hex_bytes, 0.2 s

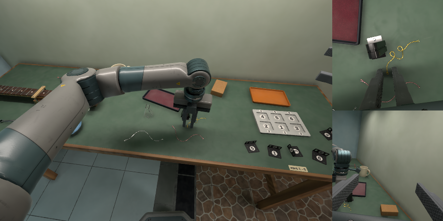R 453 244 382, -77 7 63, 63 -7 77, 128. L 92 537 384, 0 100 1, 98 0 -20, 20. Camera 556, 0 76 65, 100 0 0

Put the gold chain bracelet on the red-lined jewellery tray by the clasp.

8008007FF8008008000007FB804825800800800D70
